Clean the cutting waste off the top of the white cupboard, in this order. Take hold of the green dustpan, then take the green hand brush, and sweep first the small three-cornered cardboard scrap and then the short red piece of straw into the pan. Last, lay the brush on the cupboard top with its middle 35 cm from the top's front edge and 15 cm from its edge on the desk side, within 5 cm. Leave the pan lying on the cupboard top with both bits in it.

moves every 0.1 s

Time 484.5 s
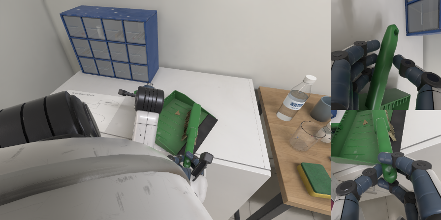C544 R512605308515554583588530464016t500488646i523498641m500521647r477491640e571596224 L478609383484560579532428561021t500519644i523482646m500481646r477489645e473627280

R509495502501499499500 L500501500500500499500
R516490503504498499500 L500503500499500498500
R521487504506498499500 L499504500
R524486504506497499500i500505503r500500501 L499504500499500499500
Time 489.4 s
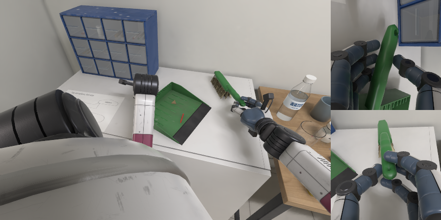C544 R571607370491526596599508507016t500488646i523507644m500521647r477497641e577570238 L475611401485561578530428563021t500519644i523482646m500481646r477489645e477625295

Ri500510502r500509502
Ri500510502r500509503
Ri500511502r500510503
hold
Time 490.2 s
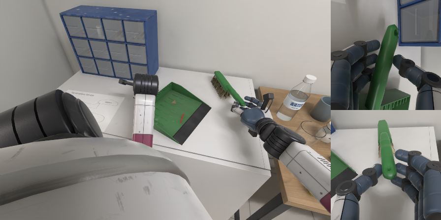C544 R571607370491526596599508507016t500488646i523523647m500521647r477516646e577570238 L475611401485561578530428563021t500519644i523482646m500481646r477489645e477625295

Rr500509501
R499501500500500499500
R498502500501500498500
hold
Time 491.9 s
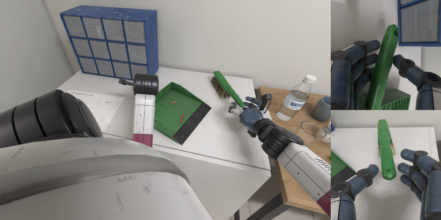C544 R571608370492526596600506507029t500479645i523531647m500527647r477531647e576571238 L475611401485561578530428563020t500519644i523483646m500481646r477489645e477625295

hold
hold
R500500496t500486500i500501500m500506500r500501500 Lt500497500i500502500m500501500r500502500
R501500492t500478500i500510500m500514500r500510500 Lt500499500i500501500m500501500r500501500
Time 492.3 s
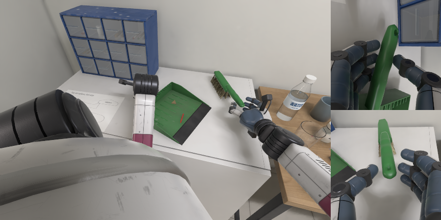C544 R571608369492526596600506507035t500475645i523532647m500529647r477531647e577571237 L475611401485561578530428563021t500519644i523482646m500481646r477488646e477625295

R502500487t500479500m500514500 Lt500502500i500498500m500498500r500499500
R502499483 L499498499t500503500i500497500m500497500r500497500
R503500481 L497494497t500504500i500496500m500496500r500496500
R503499480 L496489495t500509500i500491500m500492500r500489500
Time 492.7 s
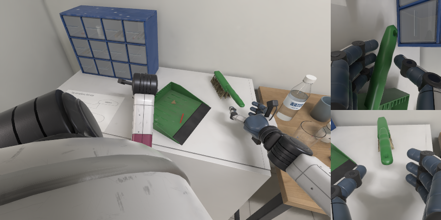C544 R572608362492526596600506506064t500459645i523541647m500540647r477540647e583573230 L474609401485561578530428562028t500523644i523479646m500477647r477484646e477625295

R502494480497499499500 L495485493t500517501i500483501m500484500r500478500
R502488479493499499500 L495481492t500516500i500483500m500481499r500477499e498498509
R502481478488500499500 L496474494t500512500i500488500m500481498r500476498e499496517
R503477477485500499500 L497468497t500507500m500487498r500490500e506492525
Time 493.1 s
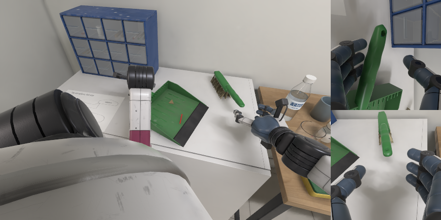C544 R572602353492537593600505506065t500458645i523541647m500541647r477541647e592560225 L472600398485561578530428562064t500538645i523462646m500456646r477458646e477624299

R504476477483500498500e508412503 L499462499i500498500e522487530
R504477478483500498500e495411507 L500461499m500502500e535482531
R503481483487499498500e486424508 L500468500m500507501r500504500e535481525
R503486488491500499500e483444507 L499479501m500508501r500505500e528484516
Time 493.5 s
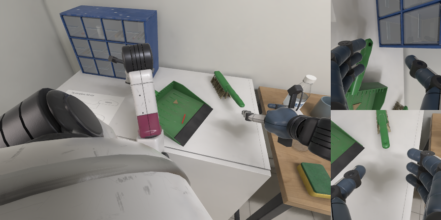C544 R574594344493554584600504505065t500458645i523541647m500541647r477541647e593528226 L472585398485561578530428562066t500540645i523461646m500456646r477458646e489618310

R501493494494500499500e488468506 L500489500m500506501e516491508
Re493486503 Le506497503
hold
R500499500500500500500
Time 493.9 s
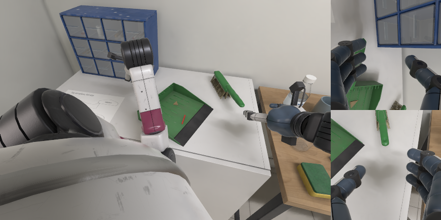C544 R574593343494558582600504505065t500458645i523541647m500541647r477541647e590520227 L472584398485561578530428562062t500540645i523461646m500461646r477461646e493616312

hold
hold
hold
hold
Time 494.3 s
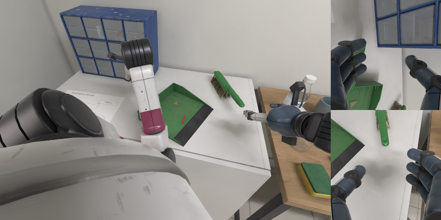C544 R574592343494557582600504505065t500458645i523541647m500541647r477541647e590520227 L472584398485561578530428562062t500540645i523461646m500461646r477461646e493616312

hold
hold
hold
hold
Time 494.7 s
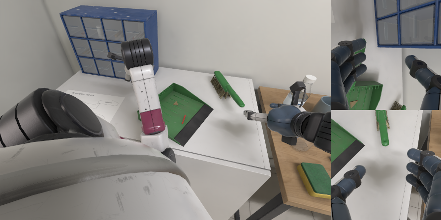C544 R574592343494557582600504505065t500458645i523541647m500541647r477541647e590520227 L472584398485561578530428562062t500540645i523461646m500461646r477461646e493616312

hold
hold
hold
hold
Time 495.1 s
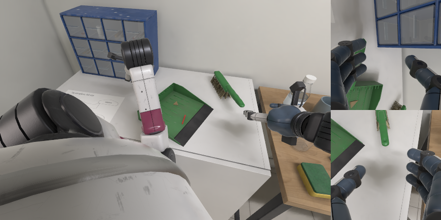C544 R574592343494557582600504505065t500458645i523541647m500541647r477541647e590520227 L472584398485561578530428562062t500540645i523461646m500461646r477461646e493616312

hold
hold
hold
hold
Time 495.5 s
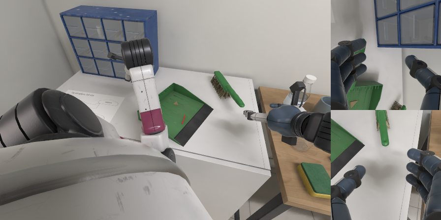C544 R574592343494557582600504505065t500458645i523541647m500541647r477541647e590520227 L472584398485561578530428562062t500540645i523461646m500461646r477461646e493616312

hold
hold
hold
hold
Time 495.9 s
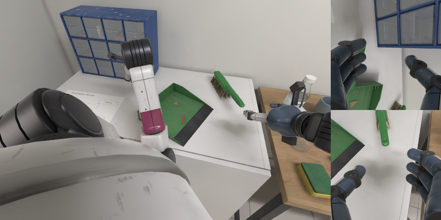C544 R574592343494557582600504505065t500458645i523541647m500541647r477541647e590520227 L472584398485561578530428562062t500540645i523461646m500461646r477461646e493616312

hold
hold
hold
hold
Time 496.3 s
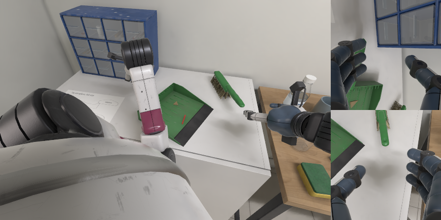C544 R574592343494557582600504505065t500458645i523541647m500541647r477541647e590520227 L472584398485561578530428562062t500540645i523461646m500461646r477461646e493616312

done
